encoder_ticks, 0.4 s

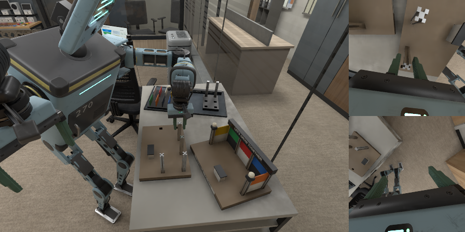R joints 160 67 -94 110 -60 116 -130, 378 -353 394, 0 1 -100, 0 -100 -1, 110. L joints 112 35 -87 108 86 -91 12, 475 137 115, 0 0 -100, -87 -49 0, 32. Torso joints 397. Base. Camera 710 -450 699, -32 71 -63, 91 41 1
3865,2806,983,3305,1365,3363,573,110,3322,2450,1053,3273,3022,1013,2181,32,397,0,0,2048

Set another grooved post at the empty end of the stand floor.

3865,2806,983,3305,1366,3363,574,110,3361,2471,1090,3284,3071,967,2170,35,397,0,0,2048
